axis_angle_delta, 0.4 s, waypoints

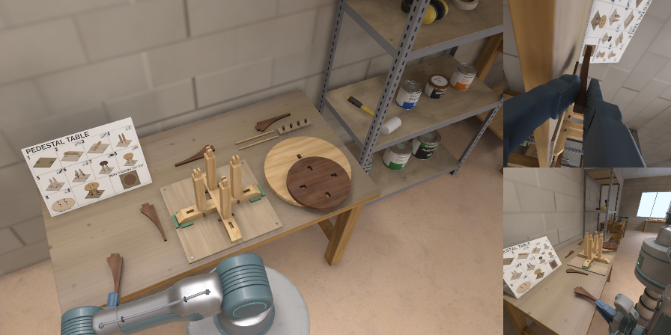R 358 350 785, 93 -37 -3, 2 -2 100, 11. Base. Camera -342 190 2247, 55 -29 -79, -44 -90 2

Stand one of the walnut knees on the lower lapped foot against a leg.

position: 6.7 -9.9 7.0; rotation: 0.22 0.95 0.23 25.4; gripper: 0.7
base: 0.0 0.0 0.0
